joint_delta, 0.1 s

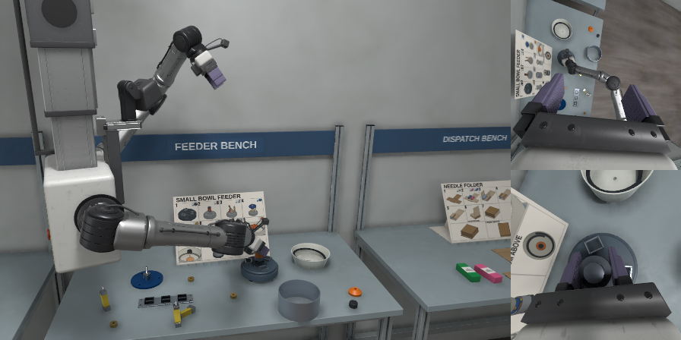R joints 75 2 -106 66 35 -49 -102, 664 77 109, 68 18 -71, 26 -97 0, 39. L joints 134 18 -71 71 105 -99 52, 469 45 803, 50 -32 -80, -27 -94 20, 94. Torso joints 451. Base. Camera -27 -1275 922, 42 86 -29, 90 -43 2

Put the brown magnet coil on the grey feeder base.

R500500500500500500500490
